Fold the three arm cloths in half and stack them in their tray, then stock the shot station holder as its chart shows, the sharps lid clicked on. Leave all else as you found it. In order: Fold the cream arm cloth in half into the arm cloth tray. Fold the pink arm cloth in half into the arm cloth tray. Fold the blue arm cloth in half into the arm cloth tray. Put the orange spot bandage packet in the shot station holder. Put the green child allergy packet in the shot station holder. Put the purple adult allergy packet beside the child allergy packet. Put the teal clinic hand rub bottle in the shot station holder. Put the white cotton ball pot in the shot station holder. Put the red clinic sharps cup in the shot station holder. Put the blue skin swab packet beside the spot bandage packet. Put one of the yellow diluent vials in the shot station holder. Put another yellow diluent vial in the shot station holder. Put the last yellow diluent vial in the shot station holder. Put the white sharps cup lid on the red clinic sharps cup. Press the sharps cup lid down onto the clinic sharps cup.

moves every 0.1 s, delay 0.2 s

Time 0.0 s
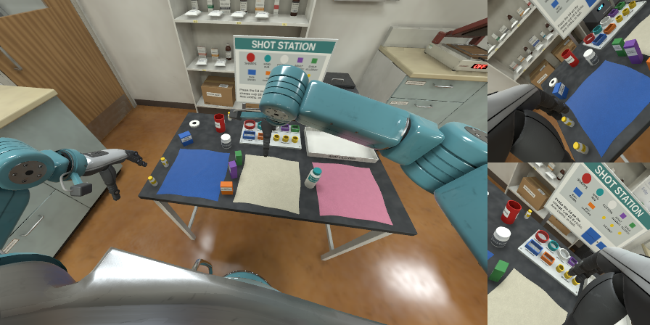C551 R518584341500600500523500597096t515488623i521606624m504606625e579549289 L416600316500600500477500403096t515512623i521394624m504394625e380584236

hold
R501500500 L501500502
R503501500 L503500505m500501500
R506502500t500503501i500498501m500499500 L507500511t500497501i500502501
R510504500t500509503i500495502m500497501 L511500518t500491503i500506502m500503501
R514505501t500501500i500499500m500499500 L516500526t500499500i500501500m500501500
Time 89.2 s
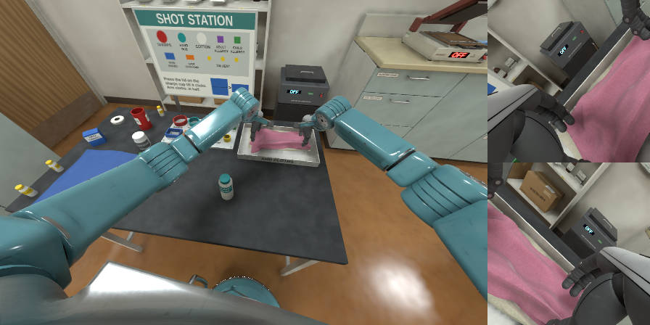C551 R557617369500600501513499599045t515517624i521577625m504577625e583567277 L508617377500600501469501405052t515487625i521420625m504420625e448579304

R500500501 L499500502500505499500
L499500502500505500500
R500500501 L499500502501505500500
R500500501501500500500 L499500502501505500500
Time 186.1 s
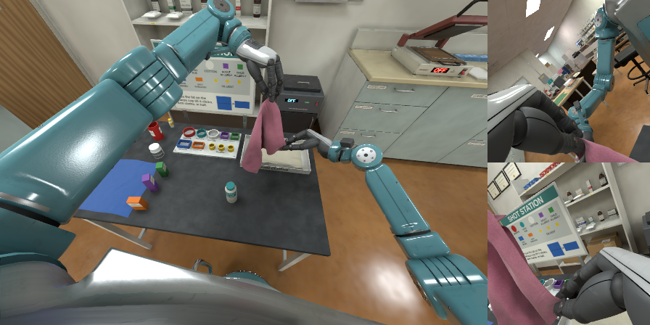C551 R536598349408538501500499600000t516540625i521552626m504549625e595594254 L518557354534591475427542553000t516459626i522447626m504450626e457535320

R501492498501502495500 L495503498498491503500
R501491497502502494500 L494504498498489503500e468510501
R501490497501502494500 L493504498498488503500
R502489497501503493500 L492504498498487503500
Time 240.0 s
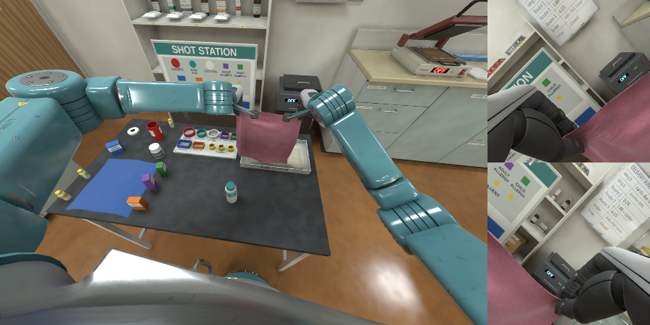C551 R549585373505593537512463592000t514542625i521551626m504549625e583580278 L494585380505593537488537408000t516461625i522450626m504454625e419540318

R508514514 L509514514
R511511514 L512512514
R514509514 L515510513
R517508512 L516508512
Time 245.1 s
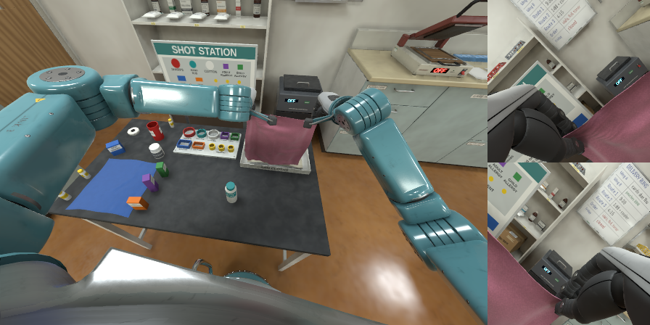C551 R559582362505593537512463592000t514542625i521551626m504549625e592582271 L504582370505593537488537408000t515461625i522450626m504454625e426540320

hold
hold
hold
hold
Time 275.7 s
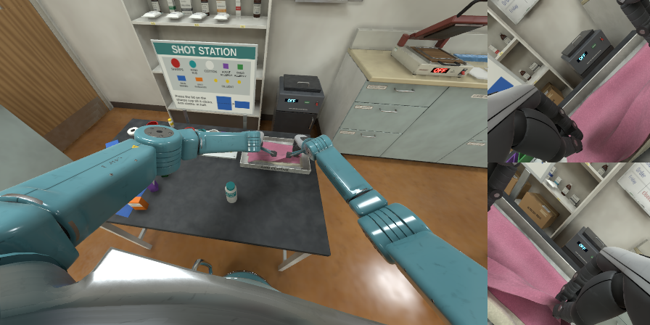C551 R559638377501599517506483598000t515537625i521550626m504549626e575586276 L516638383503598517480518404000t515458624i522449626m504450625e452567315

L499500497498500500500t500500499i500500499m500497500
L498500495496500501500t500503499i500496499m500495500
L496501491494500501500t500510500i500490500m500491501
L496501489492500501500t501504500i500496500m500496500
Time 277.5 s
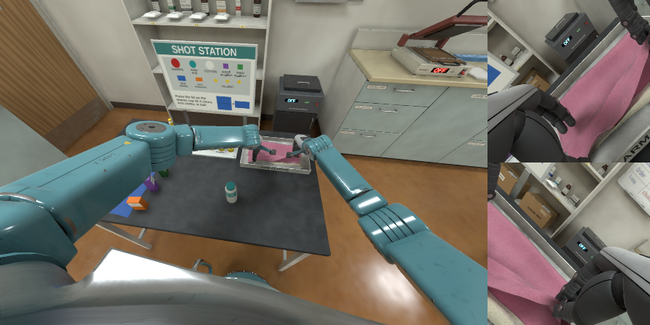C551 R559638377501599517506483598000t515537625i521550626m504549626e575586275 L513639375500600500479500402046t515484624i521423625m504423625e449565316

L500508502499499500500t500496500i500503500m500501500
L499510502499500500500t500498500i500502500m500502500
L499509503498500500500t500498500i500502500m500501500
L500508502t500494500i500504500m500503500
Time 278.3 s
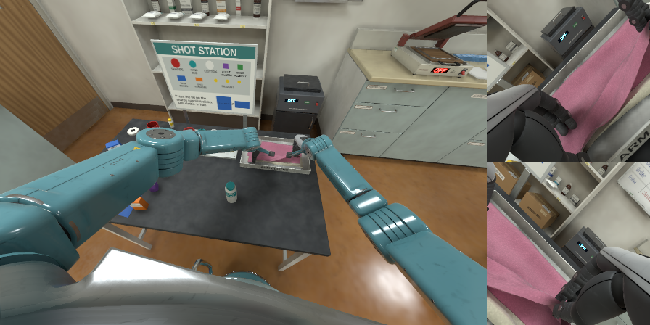C551 R559638377501599517506483598000t515537625i521550626m504549626e575586275 L513645376500600496480496402035t515478624i521428625m504427625e453568314

Li500499500
hold
L500500500
Lt500496500i500505500m500505500
L500500502
L501500503i500505500m500505500
L501500503t500497500i500505500m500505500
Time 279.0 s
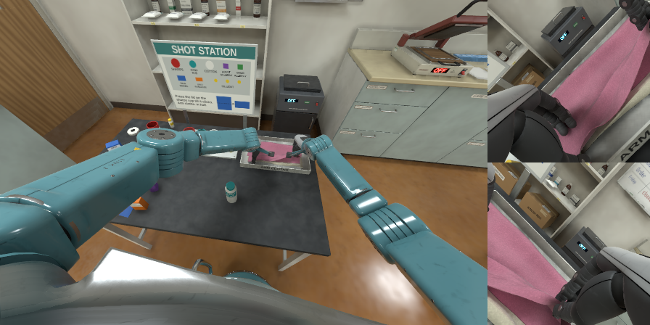C551 R559638377501599517506483598000t515537625i521550626m504549626e575586276 L513645377500600497480497402037t515479624i521427625m504427625e453568314

L501500503t500497500i500505500m500505500
L500500503t500497500i500505500m500505500
L500500503t500497500i500505500m500505500
L500500503t500497500i500505500m500505500
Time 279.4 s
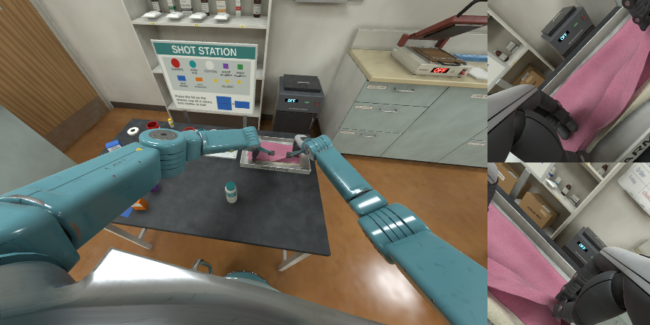C551 R559638377501599517506483598000t515537625i521550626m504549626e575586275 L513645378500600496480496402027t515475624i521433625m504433625e455568314

L501500502t500496500i500505500m500505500
L501500503t500496500i500506500m500505500
L500500503t500496500i500506500m500505500
L500500503t499496500i500506500m500505500
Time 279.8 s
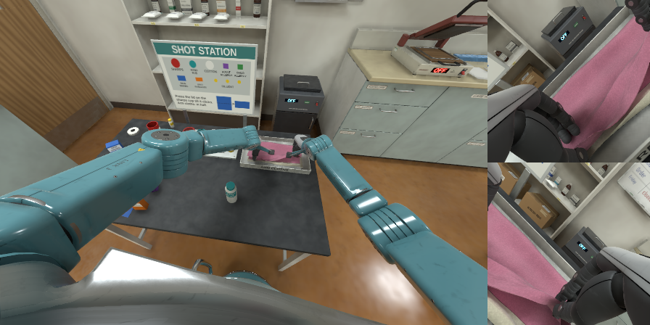C551 R559638377501599517506483598000t515537625i521550626m504549626e575586275 L513645379500600496480497402017t516472624i521439626m504440625e456568313

L500500503t499496500i500506499m500505500
L501500503t500496500i500506499m500505500
Lt500495500i500505499m500505500
L500500501t500495500i500504499m500505500
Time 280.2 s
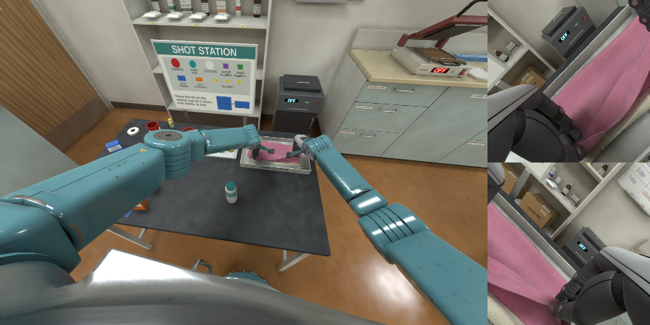C551 R559638377501599517506483598000t515537625i521550626m504549626e575586276 L513645380500600497480497402006t515467624i521446626m504446625e458568313

Lt500495500
Lt500493499
Lt500492499
Lt500493500
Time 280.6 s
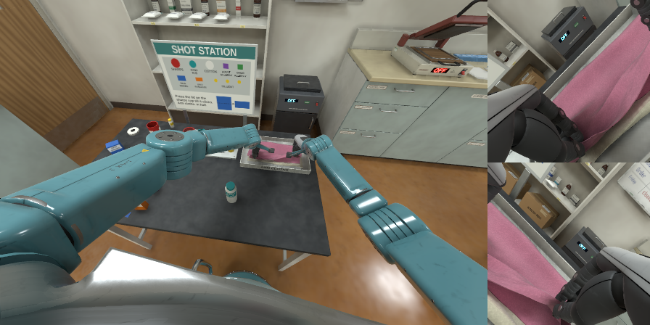C551 R559638377501599517506483598000t515537625i521550626m504549626e575586276 L514645381500600496480497402000t515464625i522451625m504452626e459569313

hold
Lt501492499
Lt501493497m500502498
Lt501489496i498507497m500504498
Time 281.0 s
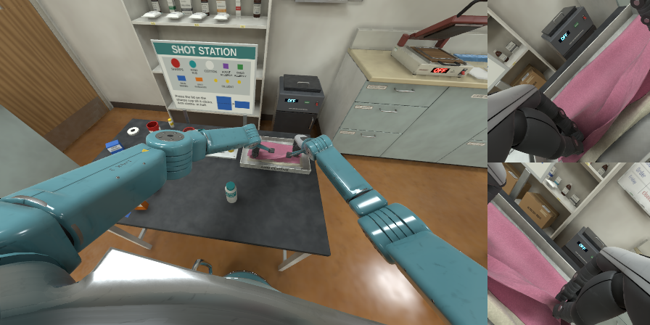C551 R559638377501599517506483598000t515537625i521550626m504549626e575586275 L514645381500600497480497402000t514460626i522451625m504452626e459568313

L500499500t501486495i498509496
L500498500m501504498
L500497500i499509497
L500496500
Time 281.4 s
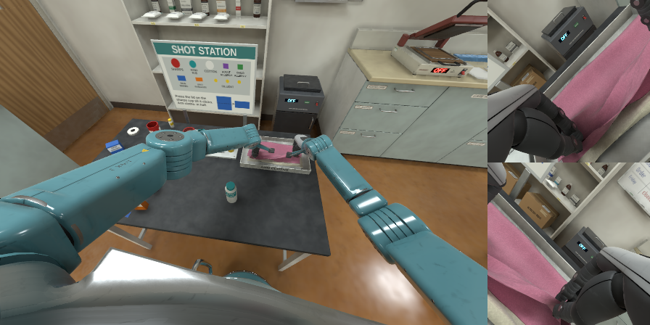C551 R559638377501599517506483598000t515537625i521550626m504549626e575586276 L514645381500600497480497402000t514458625i521450625m504453625e459568313

L500495500
L500494500
L500496500
L500498500
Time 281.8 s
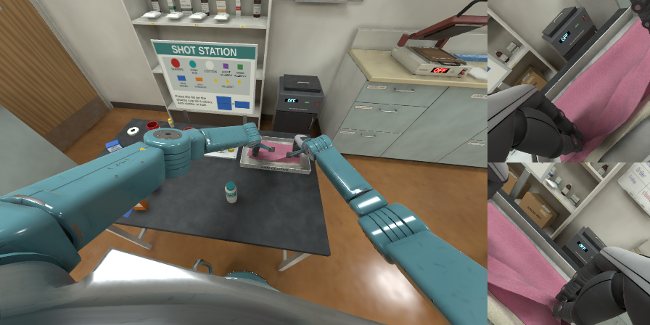C551 R559638377501599517506483598000t515537625i521550626m504549626e575586275 L514644381500600497480497402000t514458625i521451625m505453626e458568313

L500499500
Le501496501
Lt501498500i500501500m499499500
Lt501499499i500499500m499497500
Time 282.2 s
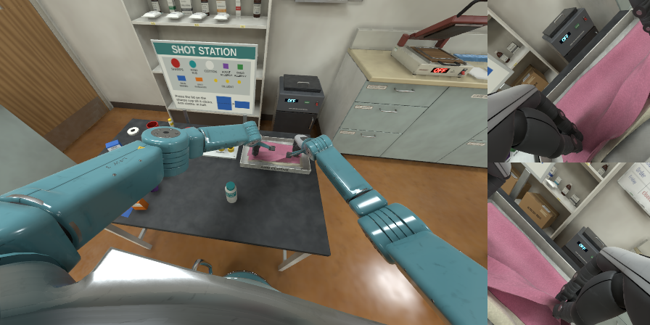C551 R559638377501599517506483598000t515537625i521550626m504549626e575586275 L514642381500600497480497402000t514458625i521451625m505453626e457567314

Li500499500
Li500499500
hold
Lt501496499
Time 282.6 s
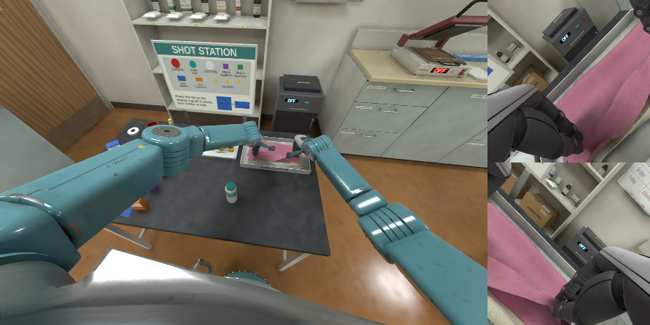C551 R559639378501599517506483598000t515537625i521550626m504549626e575586276 L514643381500600497480497402000t514459625i521450625m504451626e457566314

Li500499500
hold
Li500498500
hold
Li501498500
hold
Lt501497499
Li500497501
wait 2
Lt501496499i500500499
Lm501501499
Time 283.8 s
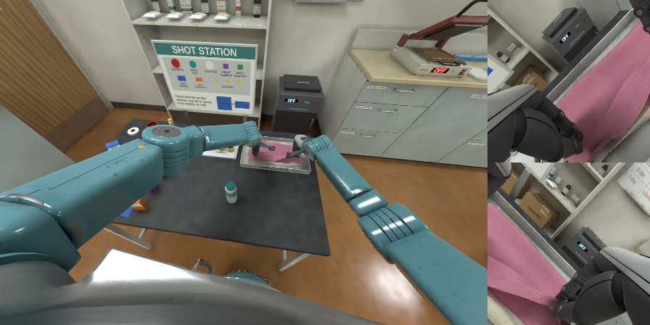C551 R559639378501599517506483598000t515537625i521550626m504549626e575586276 L514643381500600497480497402000t514460625i521450626m504450626e457566314

hold
Lt501497499i500498500
hold
hold
Lt501496499
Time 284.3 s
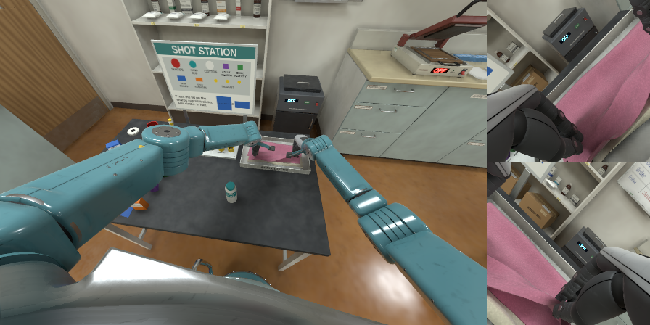C551 R559639378501599517506483598000t515537625i521550626m504549626e575586276 L514643381500600497480497402000t514460625i522451625m505450625e457566314

hold
Li501498500
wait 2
Lt501497499
hold
Li501497501
L500499499t501500499i501494501m500498500
L501498498t500502499i501493501m500496500
L502496496501500500500t500509500i500488501m500491501
L503496493t500503500i501493500m500496500
L503498491501500500500t501506500i500491499m500493500
L502502491t501509500i499489499m500490500
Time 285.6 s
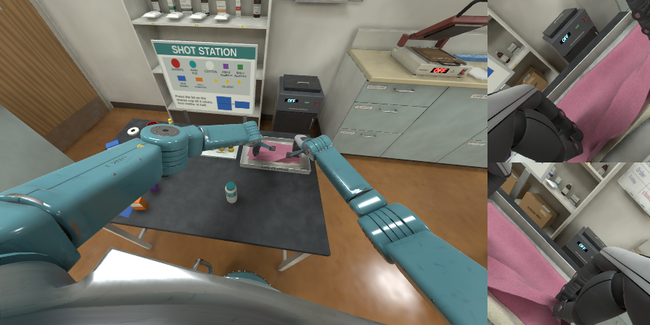C551 R559639378501599517506483598000t515537625i521550626m504549626e575586276 L514642380500600497480497402002t514463624i522446627m505446625e456566314

L502507494i499491500
L501510497t500505500
L501510499
L500508500i499500500
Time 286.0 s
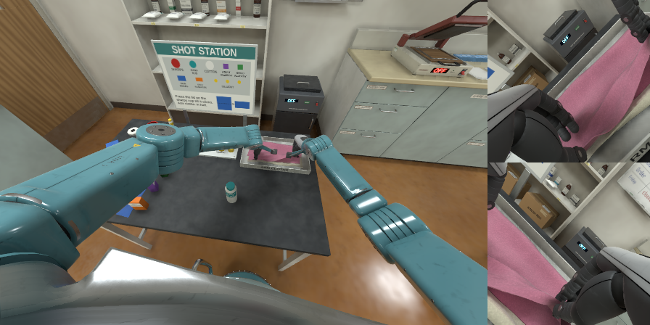C551 R559639378501599517506483598000t515537625i521550626m504549626e575586276 L515642377500600498480498402023t515472624i522434626m505435625e454566315

L500506500
Lt501500500
L500501500
hold
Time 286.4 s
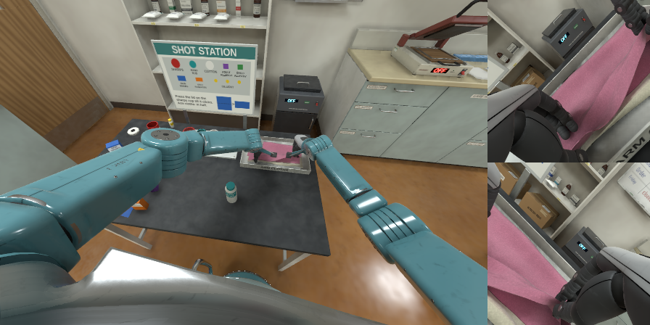C551 R559639378501599517506483598000t515537625i521550626m504549626e575586276 L515646377500600498480498402025t515474624i521433626m505433625e456568313

Li500501500
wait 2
L500501499t500498500i500504499m500503500
Lt500496500i500506500m500505500
L500500498m500505500
L500500498t500496500i500505500m500505500
L499500498t500496500i500506500m500505500
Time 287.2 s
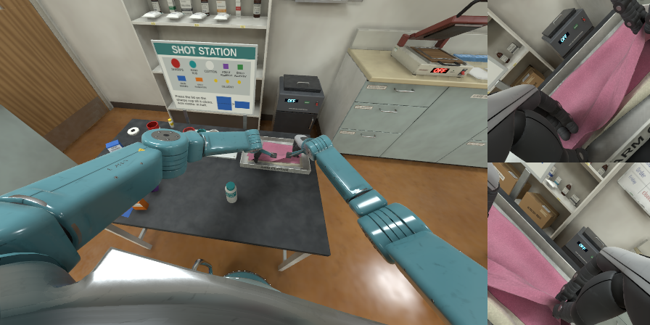C551 R559639378501599517506483598000t515537625i521550626m504549626e575586276 L515646377500600498480498402021t515472624i521436625m505436625e456569313

L499500498i500506500m500505500
L500500498t500496500i500506500m500505500
L500500499t499496500i500507499m500505500
L500500498t499496500i500507499m500505500
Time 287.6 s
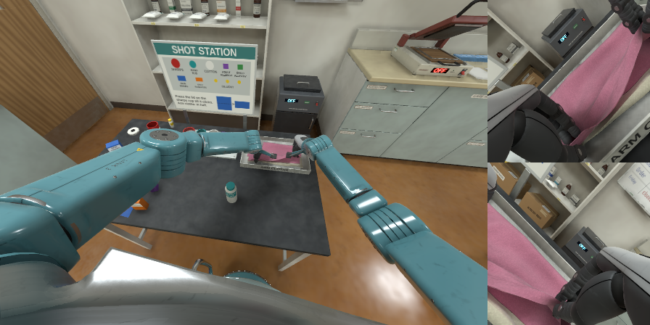C551 R559639378501599517506483598000t515537625i521550626m504549626e575586276 L515646376500600498480498402010t516468624i521443626m505442626e455569314

Lt500496500i500506499m500505500
L500500499t500495500i500505499m500506500
Lt500494500m500505500
Lt500493500
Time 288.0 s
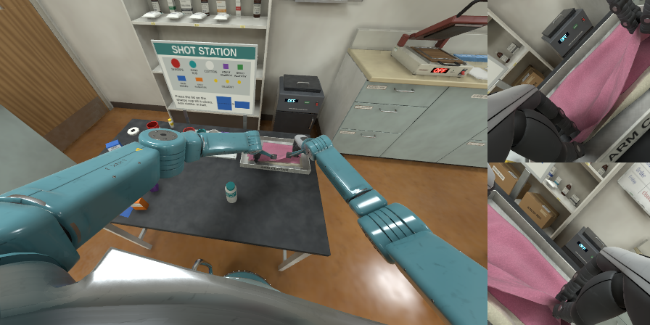C551 R559639378501599517506483598000t515537625i521550626m504549626e575586276 L515646375500600498480498402000t515464625i521449626m505448626e454569314

Lt500495499m500502499
Lt501490497i499507498m500504498
Lt501486495i499509496m500506497
Li499509496
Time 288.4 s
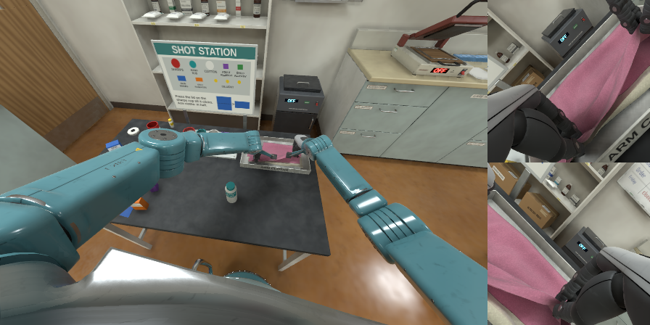C551 R559639378501599517506483598000t515537625i521550626m504549626e575586276 L515646375500600498480498402000t515463626i521450626m504451627e454568314

Lt501486495
hold
hold
hold
